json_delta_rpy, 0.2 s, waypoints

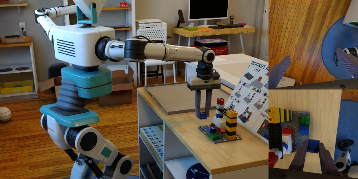R 205 -634 101, 1 2 -100, -84 55 0, 31. L 383 503 238, 0 0 -100, 0 -100 0, 128. Base. Camera -853 -1387 640, 63 71 -32, 74 -67 -3

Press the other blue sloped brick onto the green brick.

{"right": {"position": {"x": -0.3, "y": -49.3, "z": -7.8}, "rotation": {"roll": -0.7, "pitch": 0.1, "yaw": 4.5}, "grip": 0.00}, "left": {"position": {"x": 0.1, "y": -0.1, "z": 0.0}, "rotation": {"roll": 0.1, "pitch": 0.0, "yaw": 0.0}}}
